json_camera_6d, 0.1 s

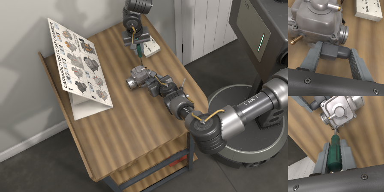R -22 -202 1299, 12 49 87, -98 22 1, 18. L 43 -74 1373, -32 -32 89, 87 -48 14, 50. Base. Camera 1989, -12 -49 -86
{"right": {"position": [-0.022, -0.202, 1.299], "rotation": [0.180, 0.846, -0.501, -0.976, 0.217, 0.015], "gripper": 0.018}, "left": {"position": [0.043, -0.074, 1.373], "rotation": [-0.378, -0.820, -0.430, 0.867, -0.476, 0.145], "gripper": 0.050}, "base": [0.000, 0.000, 0.000]}

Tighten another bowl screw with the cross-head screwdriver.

{"right": {"position": [-0.024, -0.201, 1.298], "rotation": [0.496, 0.726, -0.477, -0.860, 0.487, -0.154], "gripper": 0.008}, "left": {"position": [0.042, -0.074, 1.373], "rotation": [-0.375, -0.822, -0.429, 0.868, -0.474, 0.149], "gripper": 0.041}, "base": [0.000, 0.000, 0.000]}
